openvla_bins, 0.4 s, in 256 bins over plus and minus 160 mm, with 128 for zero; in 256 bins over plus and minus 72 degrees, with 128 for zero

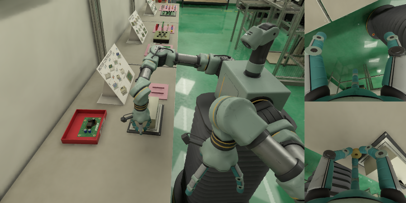R -57 148 993, -2 80 60, -2 -60 80, 20, tips 0 -16 145, 17 9 146, -16 9 145. L 169 217 563, -1 79 61, -5 -61 79, 142, tips 0 82 147, 71 -41 147, -71 -41 147. Base. Camera 823, 1 -79 -61

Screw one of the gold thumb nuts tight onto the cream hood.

133 95 145 129 105 111 9 128 128 128 128 128 128 128 128 128 128 128 128 128 128 128 255 128 128 128 128 128 128 128 128 128 128 128 128
